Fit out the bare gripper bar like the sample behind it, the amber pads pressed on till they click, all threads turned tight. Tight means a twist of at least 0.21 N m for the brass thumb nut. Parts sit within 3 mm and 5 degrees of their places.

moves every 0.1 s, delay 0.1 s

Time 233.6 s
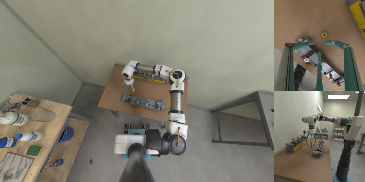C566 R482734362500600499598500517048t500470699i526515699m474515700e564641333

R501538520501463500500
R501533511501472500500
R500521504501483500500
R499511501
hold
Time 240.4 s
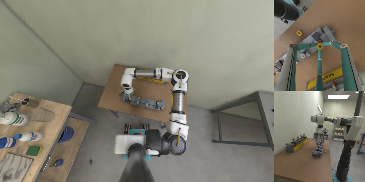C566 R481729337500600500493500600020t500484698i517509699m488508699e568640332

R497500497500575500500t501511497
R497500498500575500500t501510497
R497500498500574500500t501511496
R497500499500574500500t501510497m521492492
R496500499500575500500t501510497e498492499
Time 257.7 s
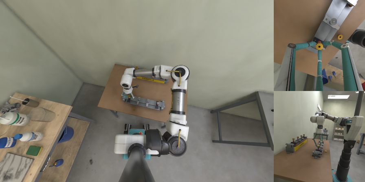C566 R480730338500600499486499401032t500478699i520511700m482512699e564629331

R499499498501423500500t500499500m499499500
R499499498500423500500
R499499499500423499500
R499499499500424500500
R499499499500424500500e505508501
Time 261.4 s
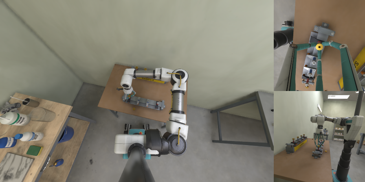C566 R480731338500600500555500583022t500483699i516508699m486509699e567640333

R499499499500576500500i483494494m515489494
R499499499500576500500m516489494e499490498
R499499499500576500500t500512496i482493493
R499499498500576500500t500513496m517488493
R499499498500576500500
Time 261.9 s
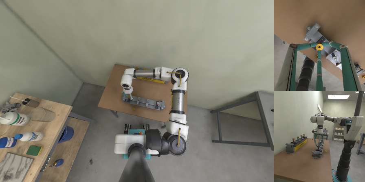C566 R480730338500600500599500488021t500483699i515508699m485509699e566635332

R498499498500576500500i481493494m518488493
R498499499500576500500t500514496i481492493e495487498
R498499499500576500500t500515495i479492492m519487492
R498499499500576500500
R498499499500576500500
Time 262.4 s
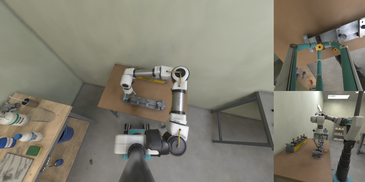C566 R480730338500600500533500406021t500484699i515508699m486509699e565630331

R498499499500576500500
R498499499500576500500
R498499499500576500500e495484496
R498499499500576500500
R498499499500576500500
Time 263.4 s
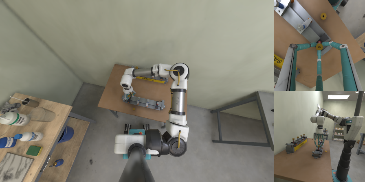C566 R480731338500600500400500497021t500483699i515508699m485508699e560620329

hold
R498499500500494500500t500511497i484495495m515489494
R498499500500485500500t500504499i494498498m505496498
R498499500500465500500t500499500i501500500m500501500
R498499500501445500500i502500500m499502500
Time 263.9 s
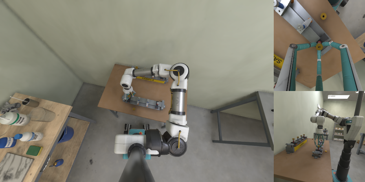C566 R480731338500600500400500493022t500482699i515509699m484507699e560621329

R499499500500431500500t500499500i502501500m499502500
R499499499500425500500t500499500i502501500m498502500
R499499498500424500500m498501500e508514503
R499499499500424500500
R499500499500424500500
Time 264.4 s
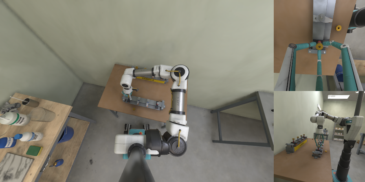C566 R480730338500600500446500416029t500480699i518510699m482510699e563627330

R499500499500423500500t500499500
R499499498500423500500i501501500m499501500
R499499498501423500500t500499500e505512502
R499499498501424500500t500499500
R499499499500424500500t500499500
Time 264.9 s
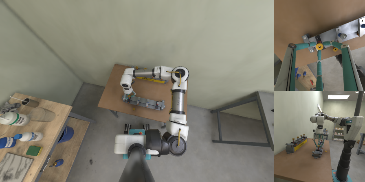C566 R480730337500600500552500415031t500479699i519511699m481511699e565633331

R500499499500424500500t500499500e504509501
R500499499500424500500
R500499499500424500500
R499499499500424500500
R499500499500423500500
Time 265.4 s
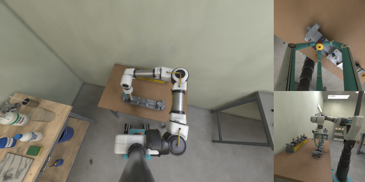C566 R480731338500600500600500509032t500477699i519511699m481511699e566636332

R499500499500423500500e504510501
R500499499500423500500
R499499499500424500500
R499499499500424500500e501506501
R499499500500424500500
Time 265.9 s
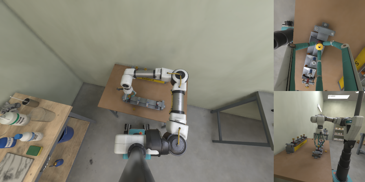C566 R480731338500600500536500593032t500477699i519511699m481511699e567641333

R499499500500424500500
R499499500500424500500
R499499500500423500500e503505500
R499499499500427500500
R499499499501448500500
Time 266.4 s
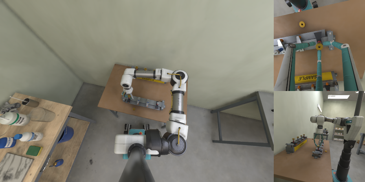C566 R480731338500600500432500574032t500477699i519511699m481511699e568643333

hold
R499499499500490500500
hold
hold
hold
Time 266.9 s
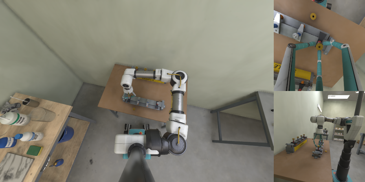C566 R480731338500600500407500536032t500477699i519511699m481511699e568644333

Rt500505500i496498500m503498500
hold
Rt500505500m503498500
Rt500499500i497498500m503498500
Rt500514495i483490493m516491494
Rt500529488i466480483m533481484
Rt500539482i454474473m545475474
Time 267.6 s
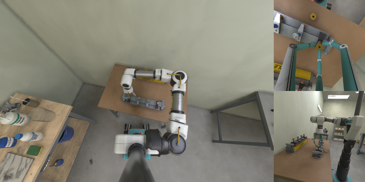C566 R480731338500600500407500536023t500482699i515509699m485508699e568644333

Ri454474473
R498499499501513500500i453473471m545476473
R498499499501536500500i453472471
R498499499500557500500
R498498499500568500500
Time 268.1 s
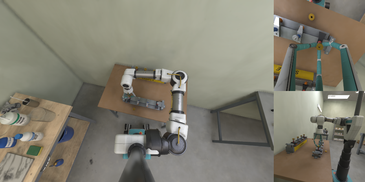C566 R480731338500600500413499549019t500484698i514509699m486507698e568644333

R498498499500573500500
R498498499500574500500e498491500
R498499499500574500500
R498498499500574500500i454471471m546478474
R498498500500574500500
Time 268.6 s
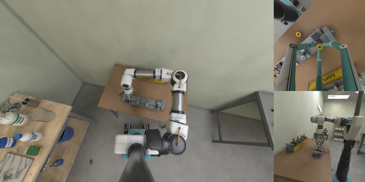C566 R480731338500600500496500600019t500484697i514509698m486507698e567641333

R498498500500575500500e498493499
R498499500500575500500
R498499500500575500500
R498498500500574500500e498492499
R499498500500574500500
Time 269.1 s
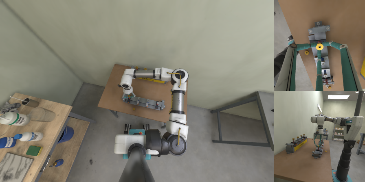C566 R480731337500600500586500551019t500485697i515508699m487508698e567639332

R499498500500574500500e500489498
R500499499500574500500
R501498499500574500500
R502498498500574500500
R502498496500574500500t500536484i452473470e501487497
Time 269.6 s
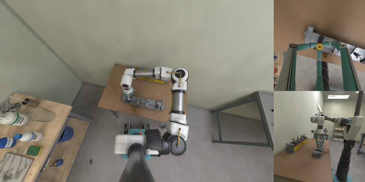C566 R480731337500600500586500448019t500484698i515508699m487508698e566635332

R501499496500574500500
R500498496500574500500
R499498495500574500500
R499498495499566500500
R499498495499551500500
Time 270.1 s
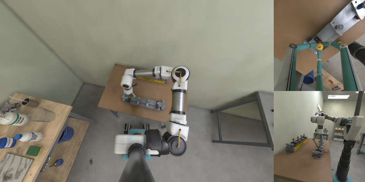C566 R481731337499600501495501400019t500484698i515507698m487507698e565629330

R498498495499538499500
R498498495500530499500
R498498495500527500500e495494499
R498498494500527500500i450477471m542476474e497492498
R499498494499522500500i447479470m539475475
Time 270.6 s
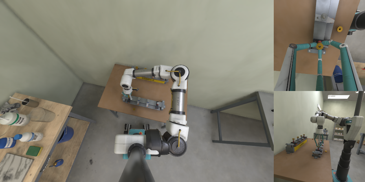C566 R480731337500600501439501421020t500484698i518504699m490509698e563627329

R499498494499514500500i446481469m538472475
R497498495t501536484i448485471m539469474
Rt501535485i449486472m538467474
Rt501535485i448487473m537467474
Rt501535485i448488473m537466474
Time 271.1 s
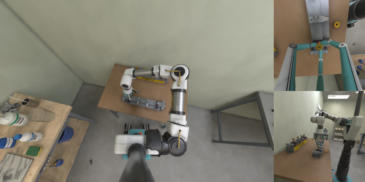C566 R480731337500600500424500435019t500484698i516501698m490512698e562625329

R497498496500500500500t501535485i448489472m537466474
R496498496500507500500t501535485i447490473m537465474
R496498496500514500500
R496498496499519500500t501536484i446491471m536463473
R496498497499521500500t501536485i446492472
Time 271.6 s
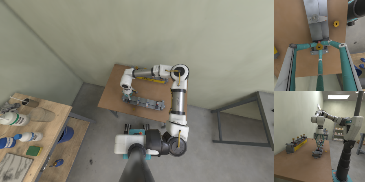C566 R480731337500600501420501440019t500484698i516502698m490511698e561624329

R495498497500522500500t501536485i445492472m536462473
R495498497500523500500t501536484m537462472
R495498498500523501500t501536484i445492471m537461472
R495498498500523501500t501536484i445493471
R495498499500523501500t501536484i445494471m537460471
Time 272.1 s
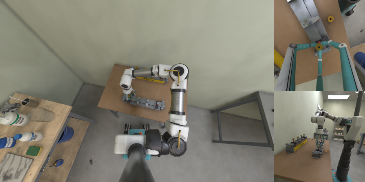C566 R480731337501600500405501469019t500484698i515502698m488511698e560623329

R495498499500521500500t501536484i445495471m536459471
R495498499500515500500t501536484i444496471m536458471
R495498499500509500500t501536484
Rt502536484i444498471m535457471
Rt502536484i443498471m535456471
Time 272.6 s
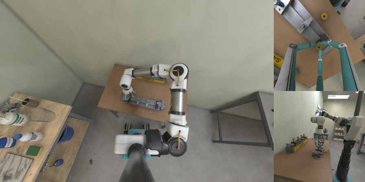C566 R479731337501600500400501493019t500483698i515502698m488511698e559621329

Rt502536485
Rt502536485i444499472m534455471
R497498500t501519494i471492488m521477488
R499497500t500500499i500500501m501500500
R500497501t500499500i501501500m499500500
R500496500t500499500i500502500m498500500
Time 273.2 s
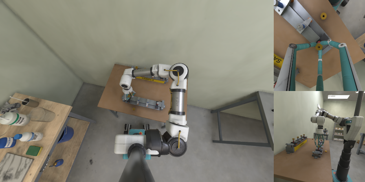C566 R479731337500600500400500495021t500482698i516500698m489511698e559621329

R500495500t500499500i500503499m497500500
R500494499t500498499i500502499m497501500
R500493498500494500500t500491500i507509500m491504500
R501490496500484500500t500490501i509513501m490504501
R502489491500469500500t500493501i507511501m491502501
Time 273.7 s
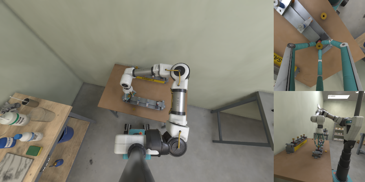C566 R480729338500600500400500494031t500477698i521505698m483513698e561620328

R505490486500454500500t500498501i502505501
R507493481500443500500e514506500
R508496479500438500500e514507500
R508497478500436500500
R508499478500435499500
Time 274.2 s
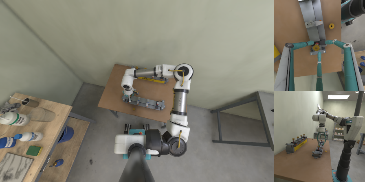C566 R483726332499600500424500435048t500470699i527516700m474515699e566622328

R508500478500435499500t500499500
R508502478500435499500
R508503478500435500500e511509500
R508504478500435500500e510509500
R507506478500435500500
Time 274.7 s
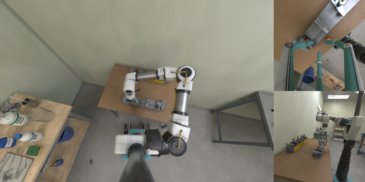C566 R487726323500600500509500400048t500469699i527516700m474515699e571626329

R507508479500435500500
R506510481500435499500
R506512483500435499500e505515503
R505515484500435499500e504514503
R504517486500435500500e503513502
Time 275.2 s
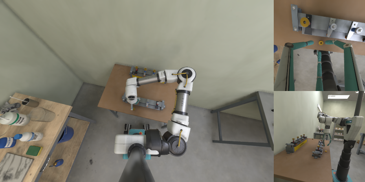C566 R490730315500600500586500450048t500469699i527516700m474515699e573631329

R504519488500435500500
R502520491500436500500
R501521494500436500500
R500522496500435500500e501517503
R500521498500437500500e499513502
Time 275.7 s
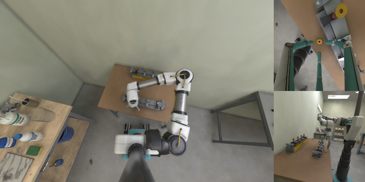C566 R491738311500600500591500541048t500469699i527516700m474515699e573638331

R499521499500441500500
R499519499500450500500
R499515499500460500500
R499510499500472500500
hold
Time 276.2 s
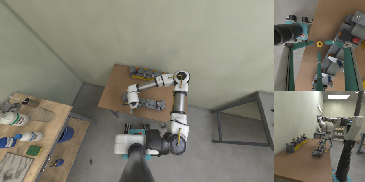C566 R492747311500600500534500594048t500469699i527516700m474515699e572643332

hold
hold
hold
R499507499t500502500i498499500m502499500
R499514499t500505500i496497500m504497500
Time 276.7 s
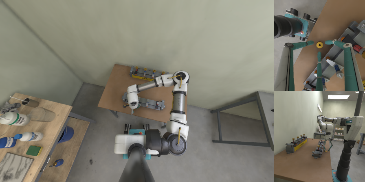C566 R492749311500600500521500598048t500469699i527516700m474515699e572644332

R499515499i496497500
R499509500t500505500i496497500m504498500
Rt500504500i496498500m504498500
Rt500504500i496498500m504498500
Rt500504500i496498500m504498500
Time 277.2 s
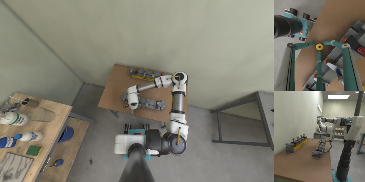C566 R492753311500600500521500598035t500476699i521512699m480512699e571647332

Rt500504500i496498500m504498500
Rt500504500i496498500m504498500
Rt500504500i496498500m504498500
R499493498t500501500i499500500m499500500
R499485499500498500500t500505498i492495497m508495497
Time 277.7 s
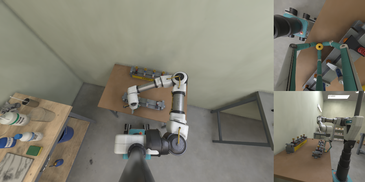C566 R492753311500600500521500598024t500482700i517509700m484509700e571647333

R499475499501492500500t500511496i484491494m516491494
R500468501501484500500t500516494i479487491m522488491
R504462507500474499500i479488491
R508460515500465499500e522475491
R512460521500459500500i478488491e527478488
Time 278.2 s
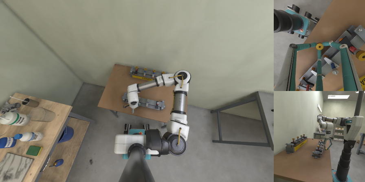C566 R492743312500600500506500600021t500484698i516509699m486508699e573641331

R514460525500456500500t500513496e529482487
R515462526500455500500e529485486
R515462527500456499500
R515464526500458499500
R514467525500462499500
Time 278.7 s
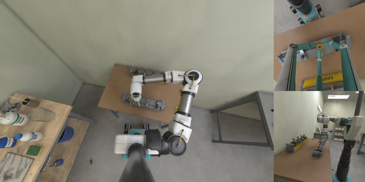C566 R498727322499600500446500584021t500484698i515509699m486508699e584633326

R512474522500469500500i479487491m521490492
R510482519500476500500
R506490511500485500500
R502495505
R500498501
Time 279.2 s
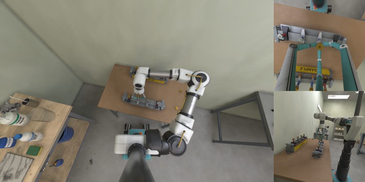C566 R503717331499600500416500554021t500484698i516509699m486508699e591631323

hold
hold
R499506500
R500512501
R500517500
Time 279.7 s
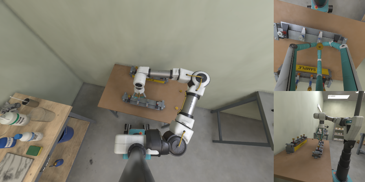C566 R504718332500600500415500552021t500484698i516509699m486508699e591632323

R499518500
R499519499e499509502
R498518499e498507502
R499515499
R499511499
